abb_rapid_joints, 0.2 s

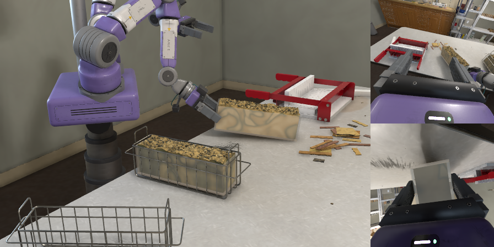R joints -46 70 -31 138 32 -55 22, 431 -124 84, 76 -23 -61, 28 96 0, 90. L joints 12 10 -15 141 107 54 11, 444 179 330, 78 -58 -25, -61 -79 -6, 94. Torso joints 222. Camera 122 -1645 629, 12 93 -35, 99 -14 -4
T_ROB_R: MoveAbsJ [-46.0,69.7,-31.0,138.2,32.4,-55.4,21.7], vmax, fine, tool0;
T_ROB_R: g_MoveTo 90.3;
T_ROB_L: MoveAbsJ [12.0,10.0,-14.8,140.8,106.7,53.9,11.1], vmax, fine, tool0;
T_ROB_L: g_MoveTo 94.0;
Set_torso [222.3];

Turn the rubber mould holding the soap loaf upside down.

T_ROB_R: MoveAbsJ [-49.4,57.4,-36.5,139.0,31.7,-43.6,13.7], vmax, fine, tool0;
T_ROB_R: g_MoveTo 80.0;
T_ROB_L: MoveAbsJ [12.0,9.9,-14.9,141.0,106.7,54.0,11.0], vmax, fine, tool0;
